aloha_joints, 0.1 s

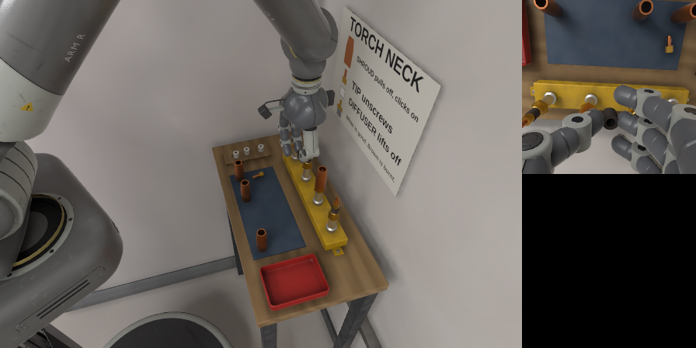R joints 29 39 27 103 -38 50 -63, 602 -78 1062, 0 0 -100, 49 87 0, 12, tips 0 -17 175, 30 13 177, 0 18 179, -30 14 177. Torso joints 936. Base. Camera 126 -442 1611, 47 50 -73, 71 -71 -3
[0.510, 0.685, 0.473, 1.802, -0.669, 0.881, -1.094, 0.08, 0.000, -0.017, 0.175, 0.030, 0.013, 0.177, 0.000, 0.018, 0.179, -0.030, 0.014, 0.177, 0.936, 0.000, 0.000, 0.000]

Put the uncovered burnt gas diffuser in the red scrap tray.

[0.599, 0.658, 0.459, 1.910, -0.660, 0.787, -1.124, 0.00, 0.000, -0.013, 0.174, 0.030, 0.014, 0.177, 0.000, 0.011, 0.177, -0.030, 0.015, 0.177, 0.936, 0.000, 0.000, 0.000]
